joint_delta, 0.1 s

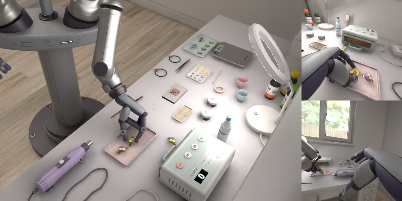R joints 10 29 124 124 47 -141, 510 -81 218, 32 66 -68, 85 12 51, 106, tips 16 -12 136, 28 115 137, 5 116 138, -18 116 134. L joints 3 57 85 68 -39 2, 680 301 19, 63 -21 -75, -21 -97 9, 3, tips 16 -32 137, 24 -70 138, 6 -32 78, -11 -28 70. Camera 1302 221 835, -69 15 -71, 18 98 4

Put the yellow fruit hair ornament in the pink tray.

L500500499500500500502t500502500i500498500m500500500r500500500
